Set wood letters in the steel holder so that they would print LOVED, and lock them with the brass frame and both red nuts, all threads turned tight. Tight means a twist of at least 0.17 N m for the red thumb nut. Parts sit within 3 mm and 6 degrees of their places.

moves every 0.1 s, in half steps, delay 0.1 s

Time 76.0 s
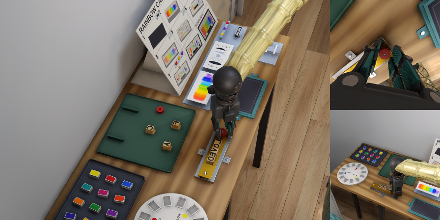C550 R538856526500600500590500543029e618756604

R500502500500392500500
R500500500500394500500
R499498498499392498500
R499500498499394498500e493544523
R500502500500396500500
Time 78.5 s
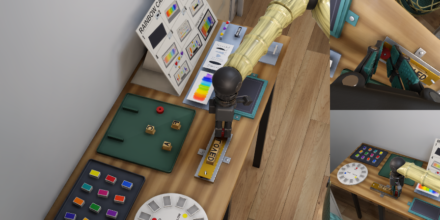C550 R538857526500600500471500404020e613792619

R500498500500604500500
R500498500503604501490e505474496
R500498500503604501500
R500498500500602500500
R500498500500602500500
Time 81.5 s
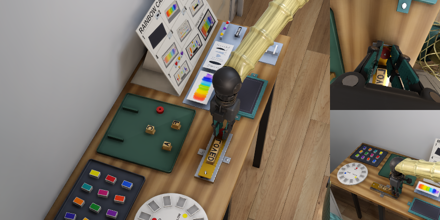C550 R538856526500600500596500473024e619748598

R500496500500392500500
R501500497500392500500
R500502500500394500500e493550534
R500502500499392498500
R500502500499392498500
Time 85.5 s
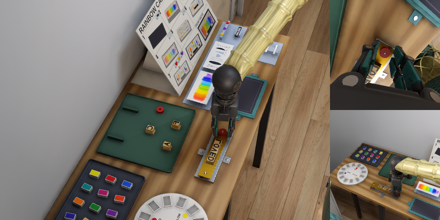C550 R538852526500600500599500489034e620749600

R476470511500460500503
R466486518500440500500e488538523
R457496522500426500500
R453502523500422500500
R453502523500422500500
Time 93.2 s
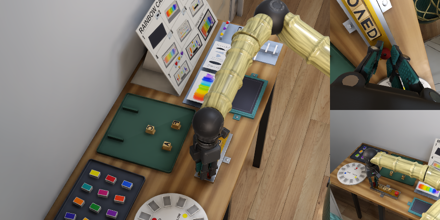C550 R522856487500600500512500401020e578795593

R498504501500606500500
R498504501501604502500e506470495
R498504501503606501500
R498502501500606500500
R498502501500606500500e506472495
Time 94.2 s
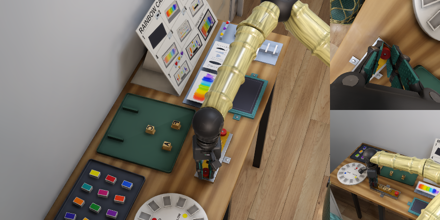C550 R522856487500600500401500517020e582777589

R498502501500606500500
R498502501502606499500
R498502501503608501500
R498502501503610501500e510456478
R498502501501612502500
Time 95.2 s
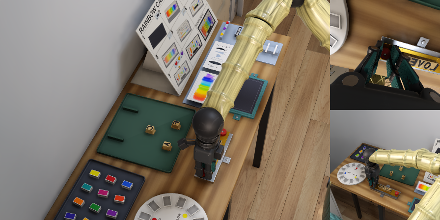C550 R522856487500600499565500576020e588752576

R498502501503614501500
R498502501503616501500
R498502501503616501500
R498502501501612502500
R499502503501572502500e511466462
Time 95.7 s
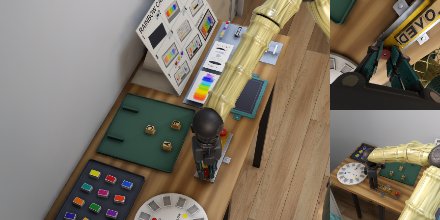C550 R522856487500600500600500491020e593736561

R499502503502528499500
hold
hold
R498502501500452500510
R498502501500402500508
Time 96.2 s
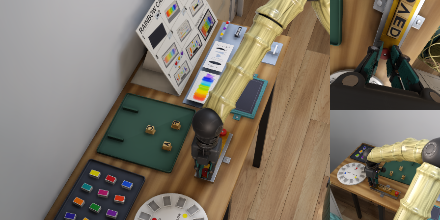C550 R522856487500600500599500484024e592737562

R499502503500384500500
R500500500500386500500
R501498497500388500500
R499500498500390500500
R500500500500392500500
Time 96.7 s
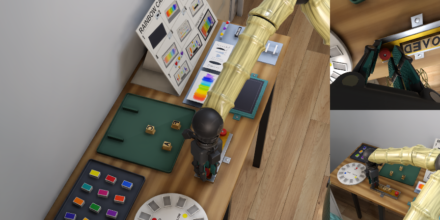C550 R522856487500600500570500572028e588753576

R502500499500392500500
R502500499500394500500
R500502500500394500500
R499500498502392499500
R499500498501392497500
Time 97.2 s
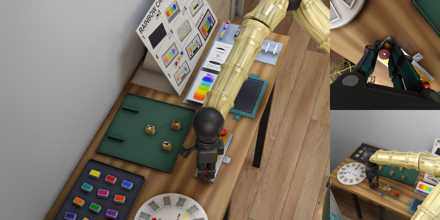C550 R522857487499600500475500597028e584766584

R500500500499392498500e488552523
R500500500500394500500
R500500500500396500500
R501500497500398500500
R500502500500398500500
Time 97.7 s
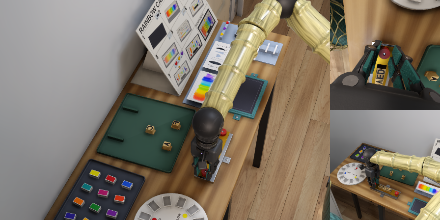C550 R522856487500600500405500531028e582778589

R500500500500398500500e490542511
R502500499499398498500
R500500500502396499500
R500500500500396500500
R501500497500396500500
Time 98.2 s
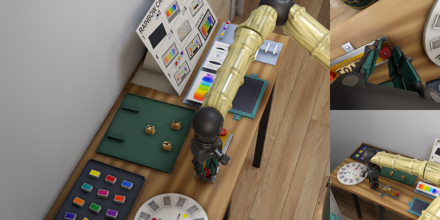C550 R522856487500600500427500431028e580787592

R499500498500398500500e492536506
R500500500502396499500
R500500500500396500500
R500500500500398500500
R500500500500430500484
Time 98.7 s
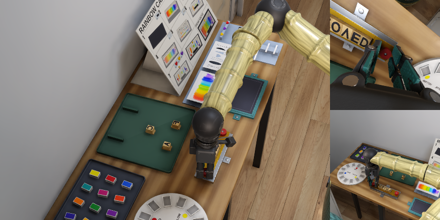C550 R522856488500600500516500401028e578796593

R499500498500508500500e499500498
R501500497500576500500e503482497
R500500500500602500500
R500500500500606500500e506468495
R498500501502606499500
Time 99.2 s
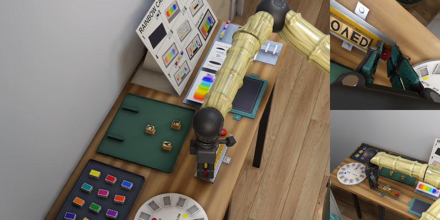C550 R522856487500600500471499404021e579791592

R498500501502606499500e504472494
R498500501501604502500
R498500501501602502500
R498500501500604500500
R498500501500602500500
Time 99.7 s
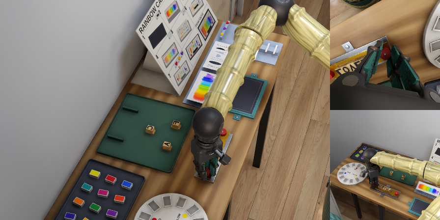C550 R522856487500600500404500471021e581782590

R498500501501602502500e508466490
R498500501501604502500
R498500501500604500500
R498500501500606500500
R498500501503606501500
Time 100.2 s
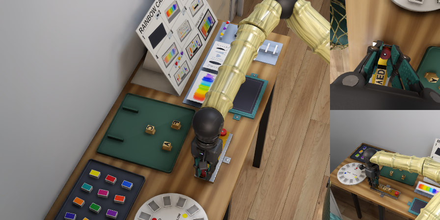C550 R522856487500600499430501571021e583772587

R498500501503606501500e509456481
R498500501501608502500
R498500501501608502500
R498498501500608500500
R498498501502608499500
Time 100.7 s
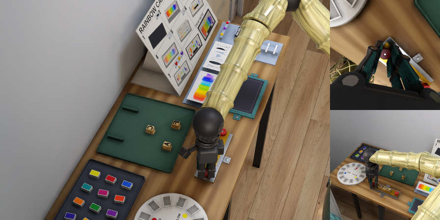C550 R522857487500600499523501597021e586760581

R498498501503608501500
R498498501503608501500
R498498501501610502500e516446458
R498498501501612502500
R498498501503614501500
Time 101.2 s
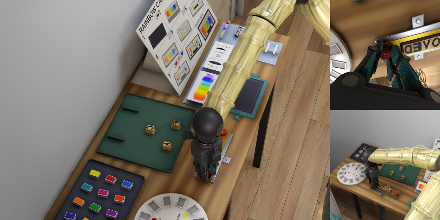C550 R522857487500600499595500531021e590745570

R498498501503618501500
R498498501501588502500
R499498503501542502500
hold
hold
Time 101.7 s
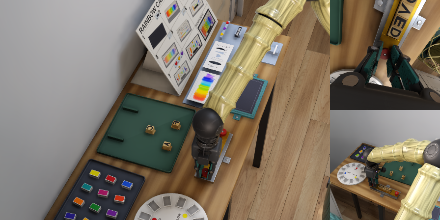C550 R522857487500600500595500470021e593736561

R498498501502450499510
R498498501502400499507
R499500503500386500500
R500500500500388500500
R501500497500388500500
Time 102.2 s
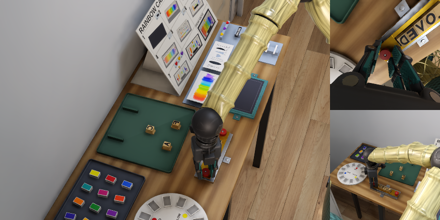C550 R522856487500600500588500547028e589747572

R500502500500390500500
R500502500500392500500
R502500499500392500500
R501500497499392498500
R499500498499392498500
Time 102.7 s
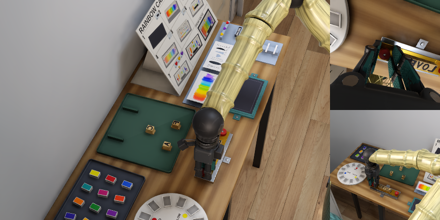C550 R522856487499600500516500599028e585762582

R500500500500394500500e486554526
R500500500500394500500
R500500500500392500500
R499500498500394500500
R502502499500396500500
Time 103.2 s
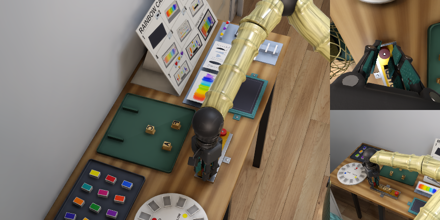C550 R522856487500600500418500558028e582775588

R500500500502398499500
R500500500500398500500
R499500498500396500500e490544511
R500500500500398500500
R500502500502398499500
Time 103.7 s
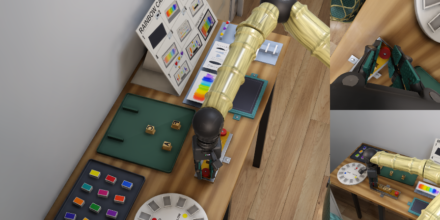C550 R522856487499600500404499474028e580785591

R502500499502398499500
R501500497500398500500
R500500500499396498500e495532509
R500500500499396498500
R499500498500398500500e493532503
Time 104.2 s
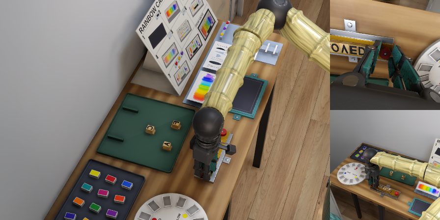C550 R522856487500600500468500405028e579793593

R500500500501396502500
R500500500500428500484
R500500500502508499500
R500500500502576499500e504480498
R500500500500602500500
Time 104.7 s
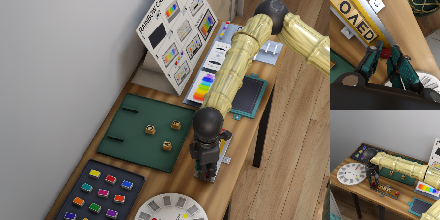C550 R522856487500600500500500400021e578795593

R500500500501606502500
R498500501501606502500e504474494
R498500501500606500500
R498500501500606500500
R498500501500606500500
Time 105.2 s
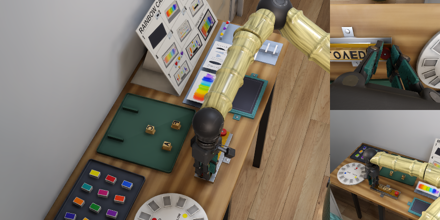C550 R522856487500600500417500444020e580787592

R498500501501606502500
R498500501501606502500e508462490
R498500501500606500500
R498500501500608500500
R498498501501606502500e507464486
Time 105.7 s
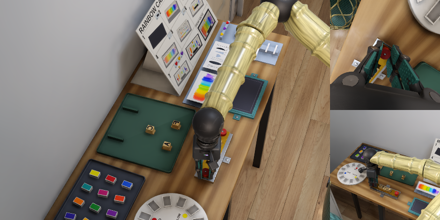C550 R522857487500600499404500528020e582777589

R498498501503606501500
R498498501500606500500
R498498501500606500500
R498498501501608502500
R498498501503610501500
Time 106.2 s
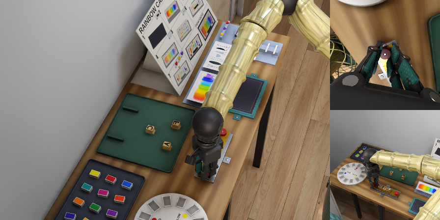C550 R522857487500600499479501598021e584767584

R498498501503612501500
R498498501501612502500
R498498501501610502500e515450469
R498498501501612502500
R498498501500612500500
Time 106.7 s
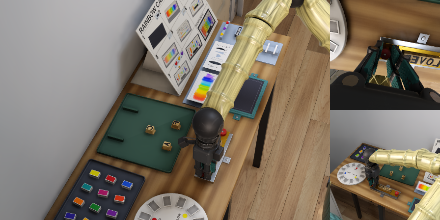C550 R522857487500600500565500576021e588753576

R498498501500616500500
R498498501503592501500
R498498501503546501500
hold
hold
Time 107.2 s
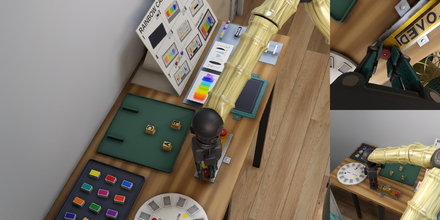C550 R522857487500600500599500515021e590744569

R498498501500532500500
R498498501500558500500
R498498501501544502500
R498498501501518502500
hold
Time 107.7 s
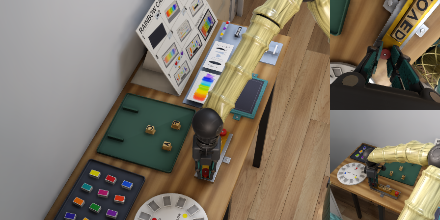C550 R522857487500600500599500488022e592739565

hold
R498498501500532500500
R498498501500556500500e509472472
R498498501503542501500
R498498501503518501500
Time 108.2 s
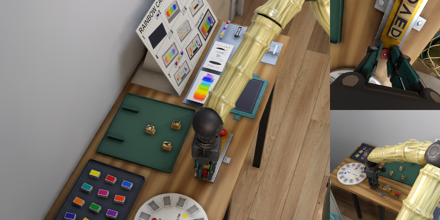C550 R522857487500600500594500465022e593736560

hold
hold
R498498501500452500510
R498498501500402500506
R499498503500386500500
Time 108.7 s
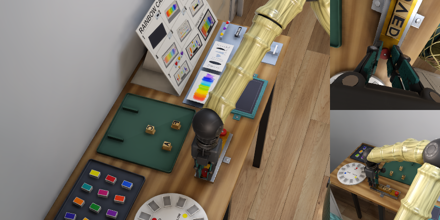C550 R522856487500600500599500486028e591741566

R500500500500386500500
R501500497500390500500
R500502500499392498500
R500500500499392498500
R501500497500392500500e484558538
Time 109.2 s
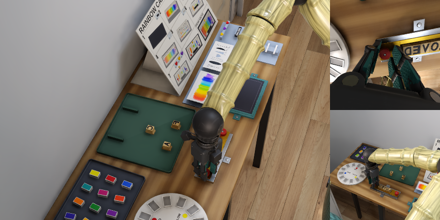C550 R522856487500600500553500585028e587756578

R501500497500392500500
R500502500500392500500
R500502500500426500484
R500500500500510500500
R499498498500580500500
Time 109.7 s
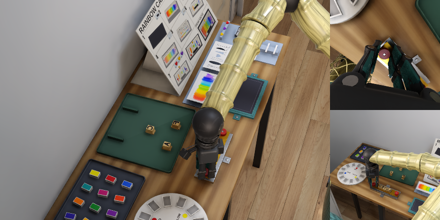C550 R522857487500600500486500599024e584765584

R498498501500606500500
R498498501500610500500e514452472
R498498501501612502500
R498498501503610501500
R498498501502582499500
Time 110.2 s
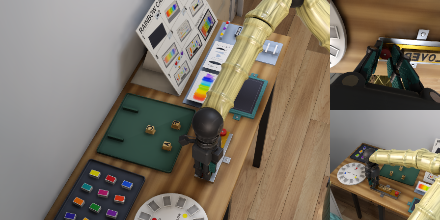C550 R522857487500600500572501569022e588752576

R498498501500538500500
hold
hold
R498498501501530502500
R498498501501556502500
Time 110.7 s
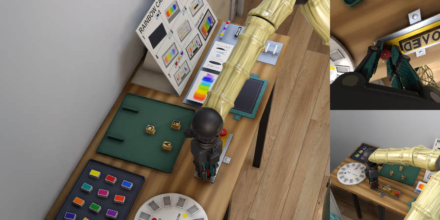C550 R522857487500600499592500540021e589748573

R498498501503542501500
hold
hold
R498498501500532500500
R498498501500558500500
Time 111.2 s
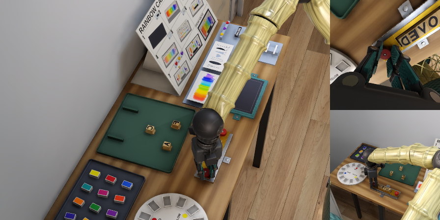C550 R522857487500600500598500521021e590744569

R498498501501544502500
R499498503501520502500
R499498503500506500500
hold
R498498501500506500500
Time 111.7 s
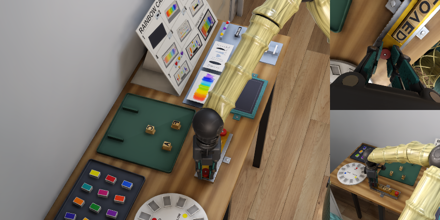C550 R522857487500600500600500496022e591741566

R498498501500532500500e503488488
R498498501500556500500
R498498501501542502500
R498498501503518501500
hold
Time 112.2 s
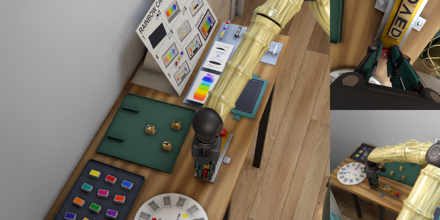C550 R522857487500600500595500470022e592737563

R498498501
R498498501500502500513
hold
hold
hold
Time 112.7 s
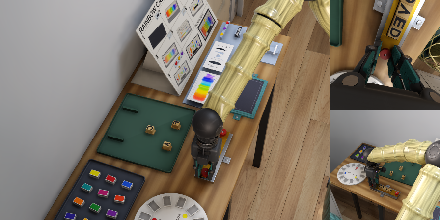C550 R522856487500600500595500469035e592737562

R500498500
R500486500
R502470499501498502526
R504456500504488505500
R510452502510474507500
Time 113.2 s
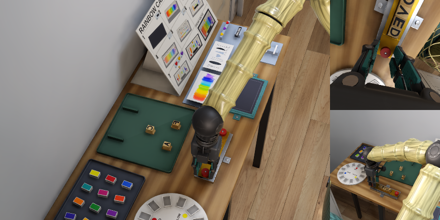C550 R523851487498600501596502473035e595735562

R514456502515456513500
R521458503519442518500
R524458504519438522500
R521460503516438526500e553478524
R521462503512438527500e558486540
